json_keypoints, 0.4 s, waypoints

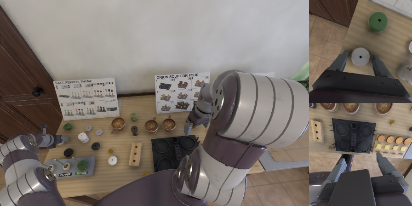R 240 -332 1173, 0 -1 -100, 0 -100 1, 94. L 627 398 881, 43 -5 -90, -12 -99 0, 73. Base. Head -22 48. Camera 15 -29 1706, 62 -26 -74, -38 -92 0
{"right": {"points": [240.0, -330.7, 1293.4, 240.0, -274.9, 1172.8, 240.1, -388.9, 1174.0]}, "left": {"points": [576.1, 404.3, 988.9, 621.9, 352.4, 880.6, 633.1, 444.3, 880.8]}, "base": [0.0, 0.0, 0.000], "head": [-0.392, 0.835]}

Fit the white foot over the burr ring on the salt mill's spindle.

{"right": {"points": [240.4, -330.5, 1293.4, 240.4, -274.8, 1172.8, 240.4, -388.8, 1174.0]}, "left": {"points": [576.4, 405.3, 988.6, 624.0, 370.2, 880.2, 631.2, 428.3, 880.4]}, "base": [0.1, 0.1, -0.001]}
